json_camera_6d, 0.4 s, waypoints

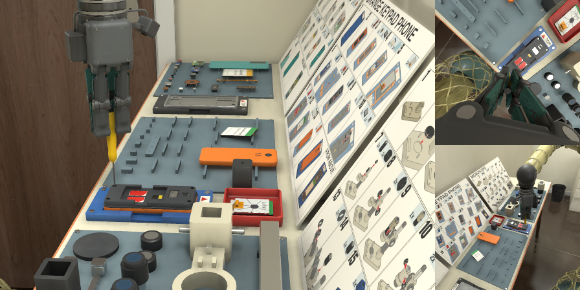R -152 -33 799, -1 92 39, 43 36 -83, 6. Base. Camera 404, 0 -92 -39
{"arm": {"position": [-0.152, -0.033, 0.799], "rotation": [0.903, -0.161, 0.398, 0.430, 0.357, -0.829], "gripper": 0.006}, "base": [0.000, 0.000, 0.000]}

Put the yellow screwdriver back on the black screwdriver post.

{"arm": {"position": [-0.151, -0.038, 0.797], "rotation": [0.902, -0.157, 0.402, 0.432, 0.360, -0.827], "gripper": 0.000}, "base": [0.000, 0.000, 0.000]}
